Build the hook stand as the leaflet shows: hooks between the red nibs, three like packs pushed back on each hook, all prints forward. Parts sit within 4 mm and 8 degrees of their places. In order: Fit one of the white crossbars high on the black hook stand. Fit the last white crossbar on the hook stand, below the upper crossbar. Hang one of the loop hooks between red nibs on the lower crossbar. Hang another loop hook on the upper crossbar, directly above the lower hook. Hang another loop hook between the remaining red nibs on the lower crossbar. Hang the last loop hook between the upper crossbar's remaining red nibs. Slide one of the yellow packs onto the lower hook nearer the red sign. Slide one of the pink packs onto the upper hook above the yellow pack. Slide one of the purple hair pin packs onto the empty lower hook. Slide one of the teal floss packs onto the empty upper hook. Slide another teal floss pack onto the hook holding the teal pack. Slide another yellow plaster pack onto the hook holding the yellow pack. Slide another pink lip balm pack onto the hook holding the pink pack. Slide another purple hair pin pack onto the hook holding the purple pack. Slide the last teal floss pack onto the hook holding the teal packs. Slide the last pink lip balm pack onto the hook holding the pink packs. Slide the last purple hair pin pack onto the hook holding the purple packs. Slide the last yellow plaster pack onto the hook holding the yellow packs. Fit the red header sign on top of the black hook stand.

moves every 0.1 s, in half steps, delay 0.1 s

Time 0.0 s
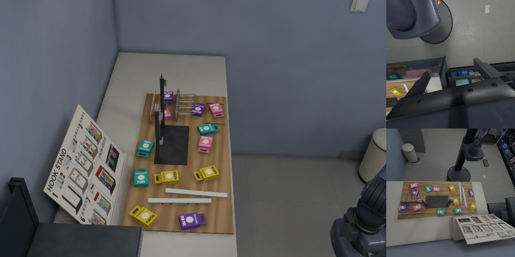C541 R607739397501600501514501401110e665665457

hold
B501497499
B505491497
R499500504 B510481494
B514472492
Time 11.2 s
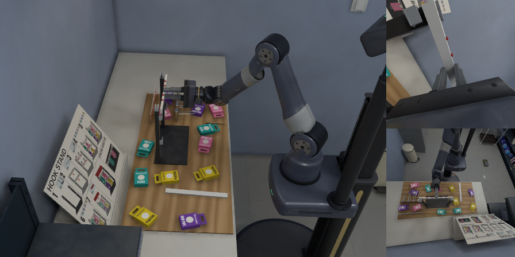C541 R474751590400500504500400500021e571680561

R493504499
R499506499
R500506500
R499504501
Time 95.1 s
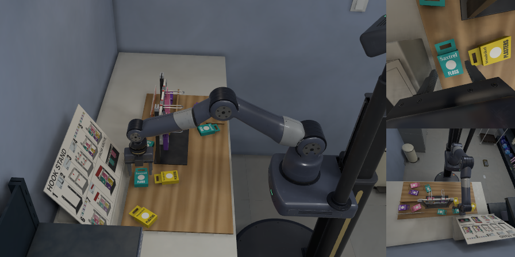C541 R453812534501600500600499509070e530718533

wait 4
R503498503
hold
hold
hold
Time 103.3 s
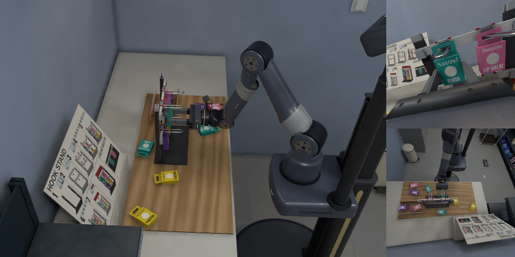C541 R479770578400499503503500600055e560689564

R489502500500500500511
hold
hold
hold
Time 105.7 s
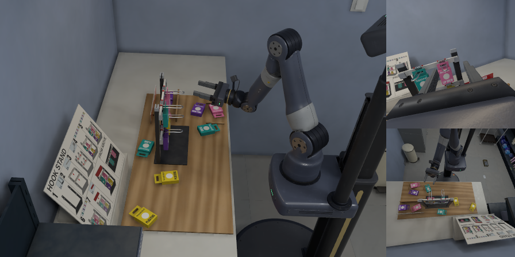C541 R508750607405489530530493595063e583677566

R482380568527506523500
R470382563529504525500
R460384553532502522500
R447392541540496516500
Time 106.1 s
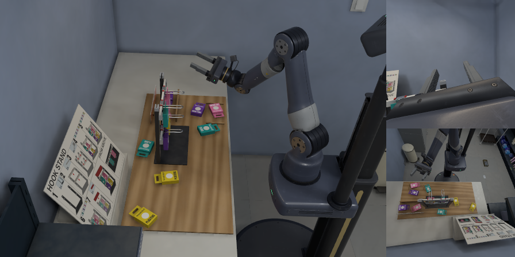C541 R503721624411464529538478590063e587675565

R436406527550490509500
R427432510564486500500
R422456489573484493500
R422486472575482488500
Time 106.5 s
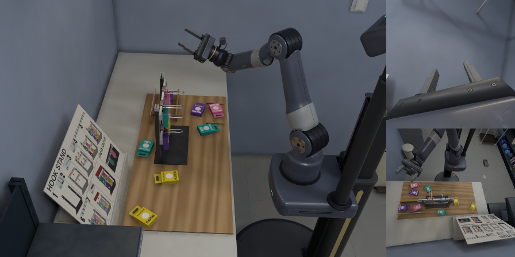C541 R488703628411454503532444576063e581681573

R423508459576482484500
R431528454575482483500
R441540449575482483500
R449550449575480483500
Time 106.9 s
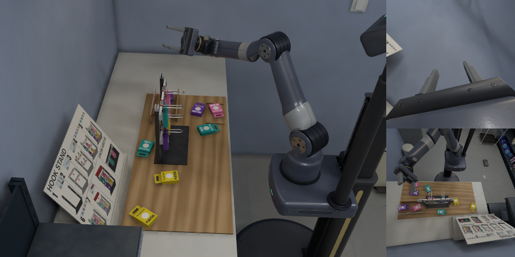C541 R473704621409469472518411542063e575687577

R455554449573480484500
R459558453575480486500
R465558456575478486500
R471560458575476486500
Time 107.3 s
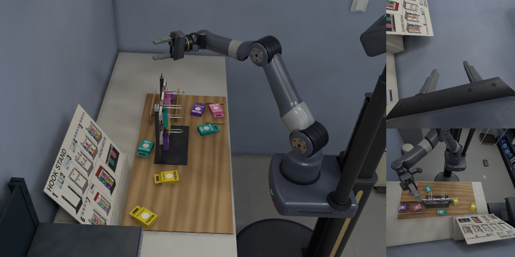C541 R463715611414502450504401489063e569692579

R475560460572474486500
R476560461572472486500
R478562462570472487500
R479562464570470487500
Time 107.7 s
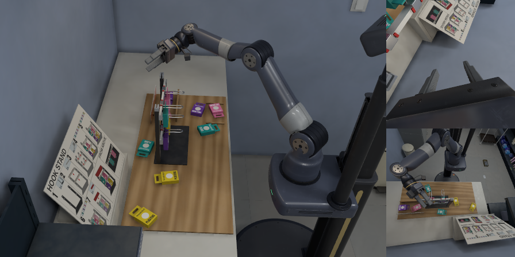C541 R456729602427541445502421438063e562696577

R482562466569466486500
R482562469566464483500
R484564471565464482500
R487564471565462482500
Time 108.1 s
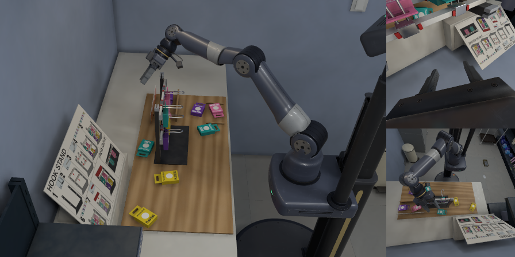C541 R451743595446573459517462409063e554699571

R489564471565460479500
R488566472565458476500
R489566473560458475500
R491568475559456470500
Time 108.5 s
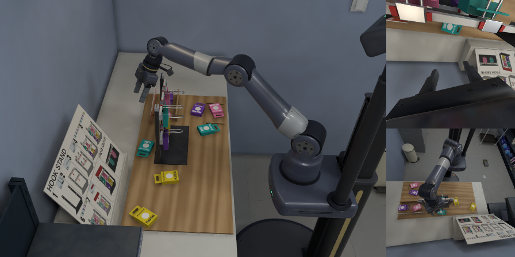C541 R448758589468594487543502410063e545704562

R492568476557456469500
R492574476557456469500
R495574476554458466500
R497580477554458461500
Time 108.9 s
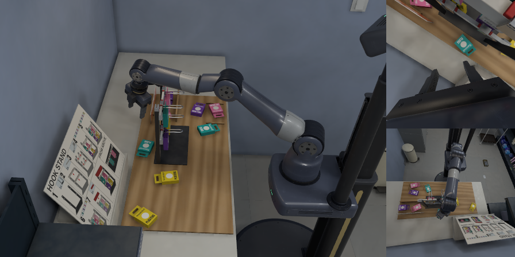C541 R446773583488597521573523436063e535712550

R501586482553458459500
R510596487546464461500
R518602495536472462500
R530598509521484470500
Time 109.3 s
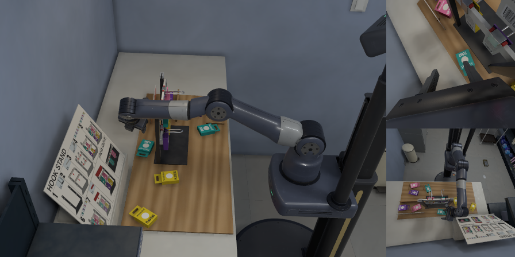C541 R446795579505581558595513473063e525731538

R541586520507498479500
R537556522500504486500
R526534516
R513512510500502497500
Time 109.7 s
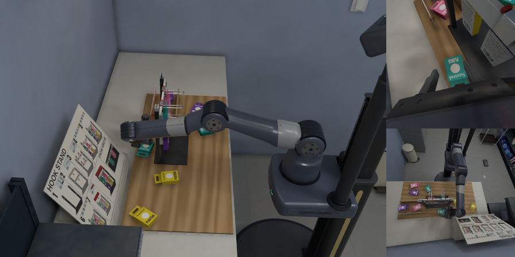C541 R453811582516576563597499477063e524737539

hold
hold
hold
hold
hold
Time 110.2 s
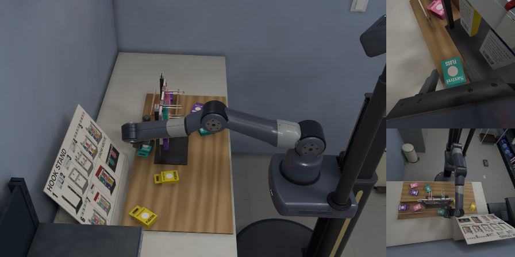C541 R454812583517576563597498476063e524738539

R503498500
hold
hold
R501510501
R503522503
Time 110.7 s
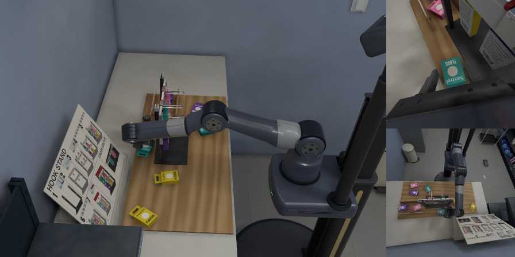C541 R454812583517576563597499476063e524738539

R503530503
R501528501
R501520499
R503514500
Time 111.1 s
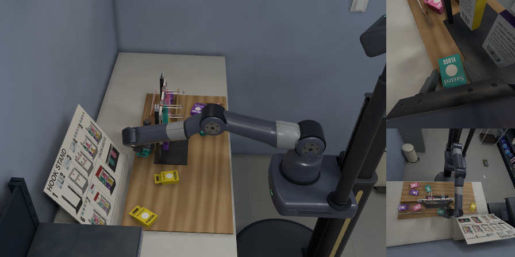C541 R454819583517576563597498476063e523742540

hold
hold
R501498499499500499490
hold
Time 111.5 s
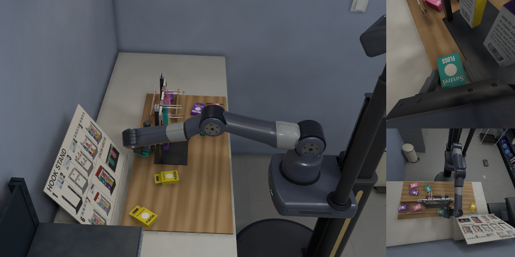C541 R455820583517576562597498476059e523743540

R501500501
hold
hold
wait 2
R503490500
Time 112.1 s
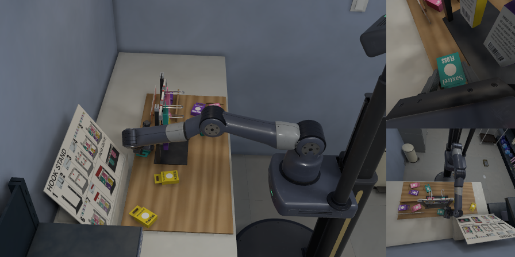C541 R454820583517576562597498476055e523744540

R503476500
R497454497500500503500
R489434495502500507500
R474408492500498514500
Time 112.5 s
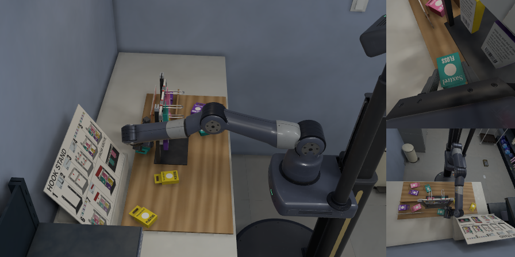C541 R454813583516577562597499476055e524740539

R464384494500498520500
R473370502502500521500
R486370512503502520500
R496366518503504520500
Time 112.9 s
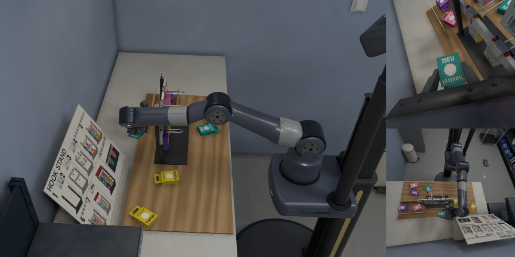C541 R447788582505577563596513477055e527728538

R506366522502504518500
R516366524502504518500
R522368524502504518500
R532370522502504516500
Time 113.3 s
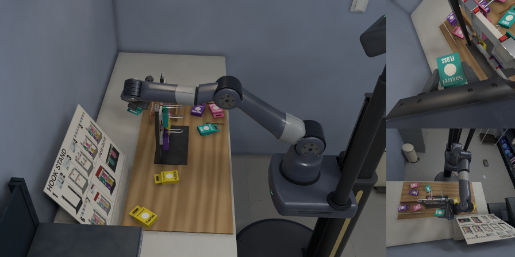C541 R448759587496576564593527474055e534711540

R543376522500504514500
R558384517498502514500
R575396511490500513500
R592422496469492518500
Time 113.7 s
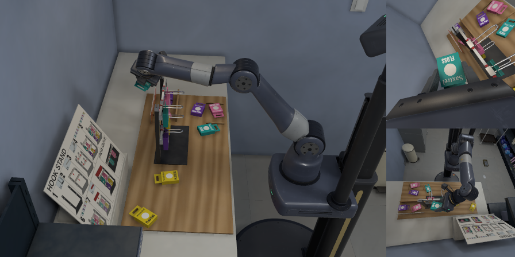C541 R459733591489576564589536472055e547694541

R600452479450484524500
R605484465440486531500
R599514457434492534500
R591534454433502538500
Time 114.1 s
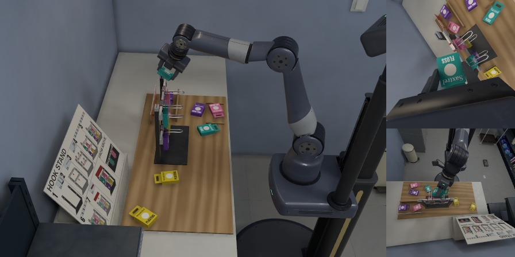C541 R480726586468590530584542465055e576673542

R581544456433512541500
R570552459436522541500
R561560465439532538500
R554568469443542534500
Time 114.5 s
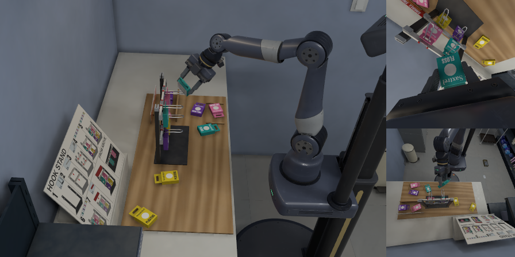C541 R497736577441580494563541435055e600666539

R548578476445550528500
R534594485449556518500
R517606497452558510500
R490604510462550502500
